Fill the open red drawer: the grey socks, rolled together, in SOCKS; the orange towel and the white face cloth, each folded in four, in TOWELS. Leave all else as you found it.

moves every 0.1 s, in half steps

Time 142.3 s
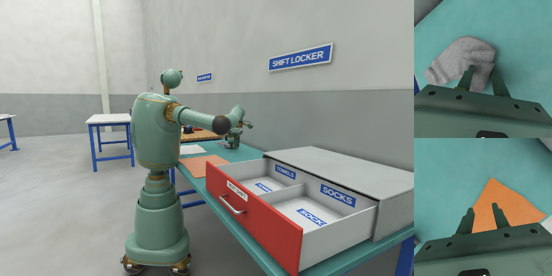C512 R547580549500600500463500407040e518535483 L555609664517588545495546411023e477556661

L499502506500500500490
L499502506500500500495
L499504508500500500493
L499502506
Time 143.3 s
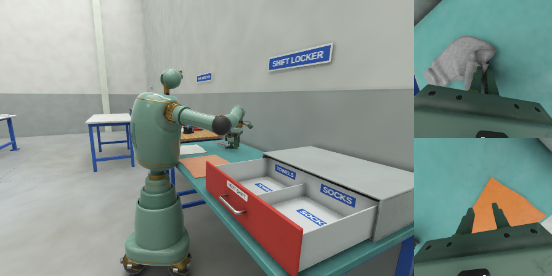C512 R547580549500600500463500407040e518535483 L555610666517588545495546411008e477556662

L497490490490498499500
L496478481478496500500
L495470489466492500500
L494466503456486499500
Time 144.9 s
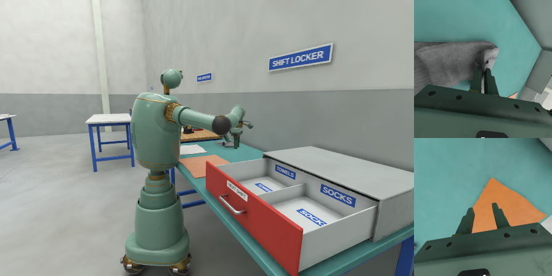C512 R547580549500600500463500407040e518535483 L551604686543576451536436432007e460563687

L497516510498494498500
hold
hold
hold
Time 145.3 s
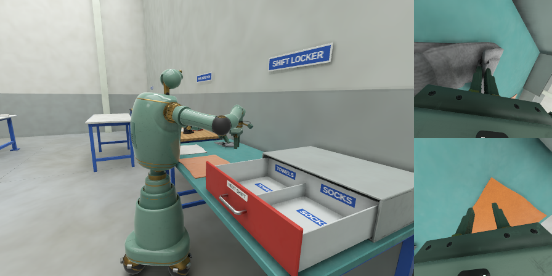C512 R547580549500600500463500407040e518535483 L551606687545575452537435434007e459564687

hold
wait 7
L500498500500500500539
hold
hold
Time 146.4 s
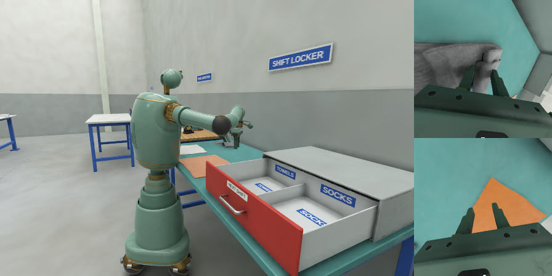C512 R547580549500600500463500407040e518535483 L551606687545575452537435434046e459564687

hold
L498498502
L493484509502500502500
L490470517506500503500
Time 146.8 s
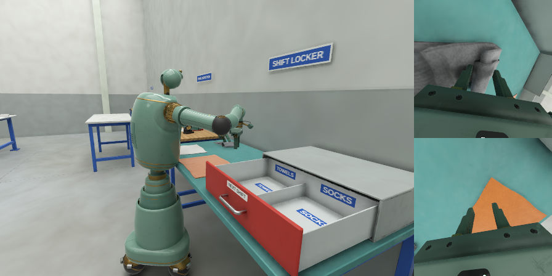C512 R547580549500600500463500407040e518535483 L550605688544576452538436433046e459563688

L488458521518502504500
L488454517529506507500e493478523
L493458509545510511500
L498466498557512514500
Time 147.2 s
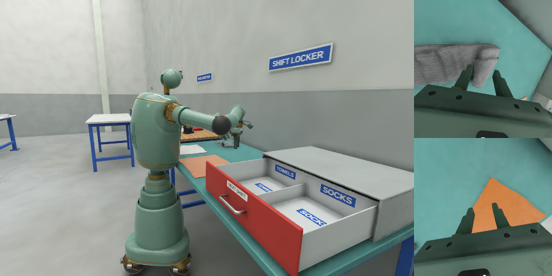C512 R547580549500600500463500407040e518535483 L548596692538587468538454420046e458559692

L502480484561512515500
L503492474561512515500
L505498470561512515500
L507498469563512515500
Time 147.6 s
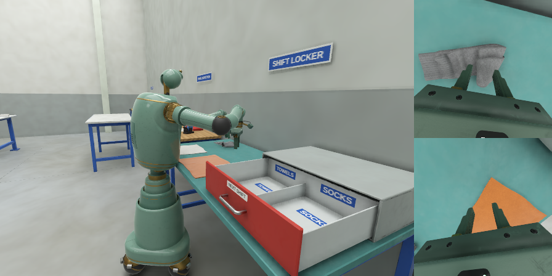C512 R547580549500600500463500407040e518535483 L549593687527596508532499405046e464555688

L508498467563512515500
L505496468559512514500
L505496472549510511500
L504494478537506508500
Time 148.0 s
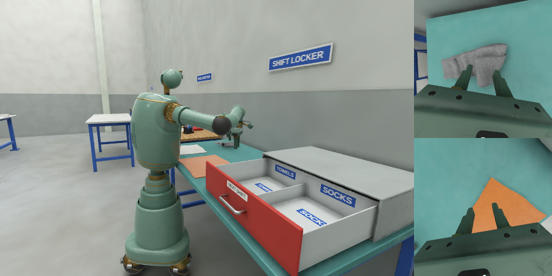C512 R547580549500600500463500407040e518535483 L551593681519587546522541412046e471554677

L501496488520502504500
L498500496506502503500
L498500500
L500500500500500500500
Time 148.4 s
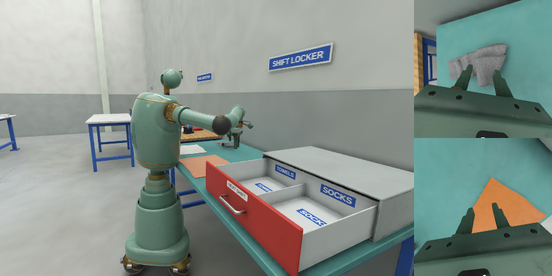C512 R547580549500600500463500407040e518535483 L551593680518583553520550416046e473554674

hold
hold
L503524494498496504500
L505548487497492508500
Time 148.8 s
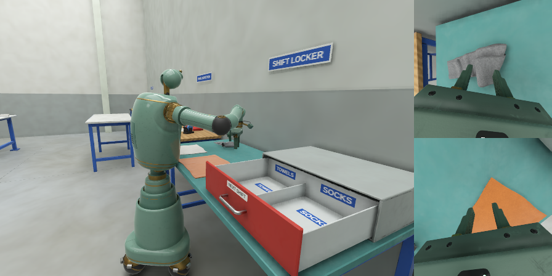C512 R547580549500600500463500407040e518535483 L551594679517583553521549416046e474553672

L505556487499494506500
L503552492500496502500
L498544498
L498534500500500500500
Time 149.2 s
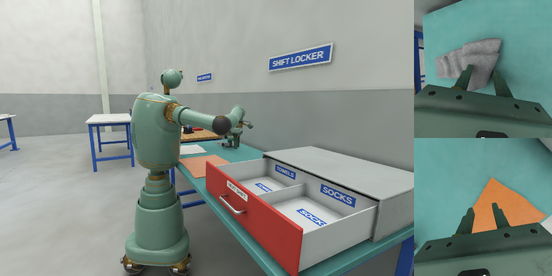C512 R547580549500600500463500407040e518535483 L552606677512584553522550416046e476555666

L500518500
L500506498
hold
hold
hold
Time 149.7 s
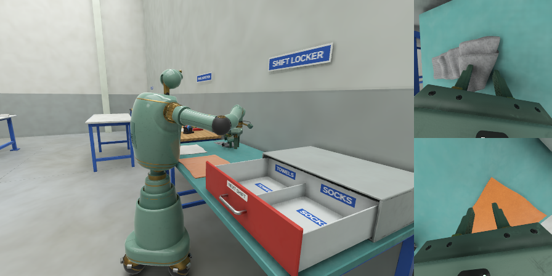C512 R547580549500600500463500407040e518535483 L552608677512584553522550416045e476556665

L498506502498500500460
L497508506498500500460
L497510508500500500460
L497504508500500500492
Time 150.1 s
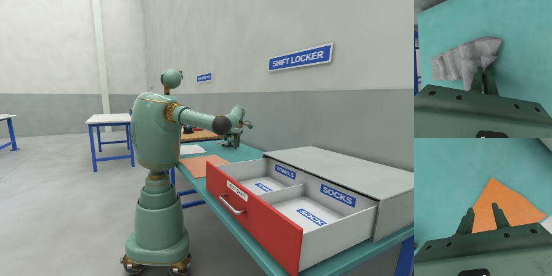C512 R547580549500600500463500407040e518535483 L552609678512584553522550416009e475556666

L497502508500500500495
L497502508
hold
hold
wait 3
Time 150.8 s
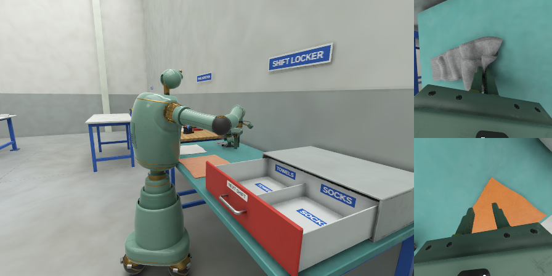C512 R547580549500600500463500407040e518535483 L552609679512584553522550416006e475557667

L501490490488498499500
L502478482476496495500
L499470488465494492500
L494466501456490493500e485488547
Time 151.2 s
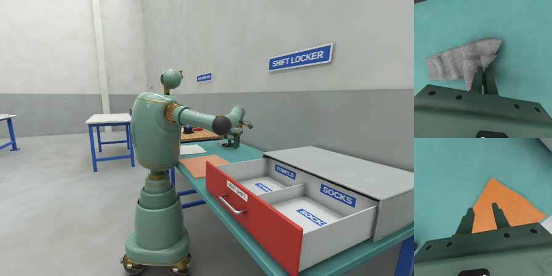C512 R547580549500600500463500407040e518535483 L552606677514591540525536410006e474556670

L488466517449484492500e478486556
L485468531445482492500
L482474536443482490500
L482478536443484488500
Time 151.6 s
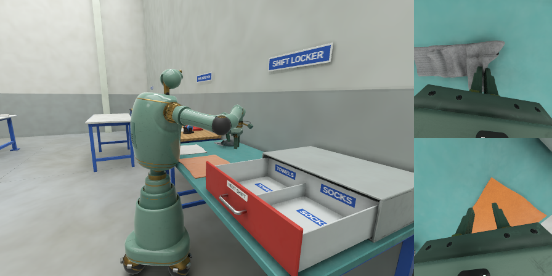C512 R547580549500600500463500407040e518535483 L549599682518598504538497407006e468554682

L482486538443484486500
L482492540445484484500
L479502542448484482500
L479510542450484480500
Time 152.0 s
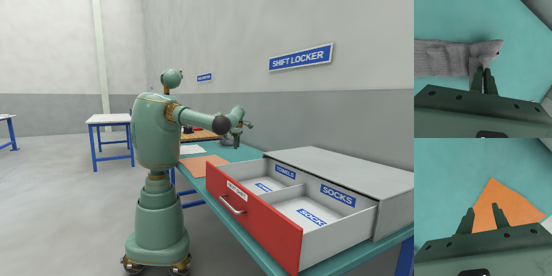C512 R547580549500600500463500407040e518535483 L545598691531590468545456422006e459558691

L480522540460484484500
L484530536471486487500
L487532527485488492500
L490528517494490497500
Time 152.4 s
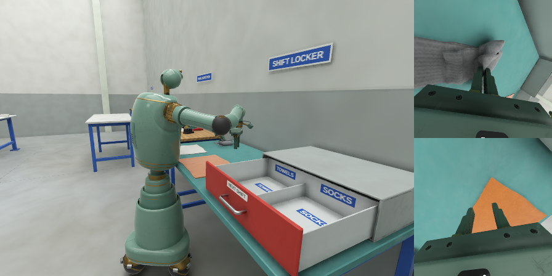C512 R547580549500600500463500407040e518535483 L542603698543577452547436439006e452563694

L495516510
hold
L500500500
hold
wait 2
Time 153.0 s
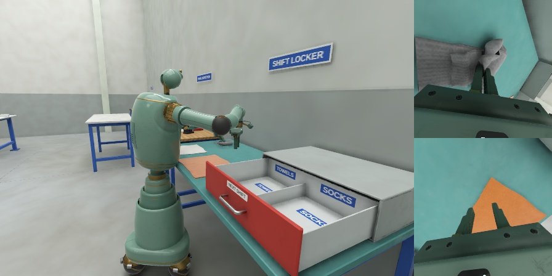C512 R547580549500600500463500407040e518535483 L541606700544576453548436440006e451564694

L498498500500500500540
L498498500500500500540
L498500500500500500539
L500500500
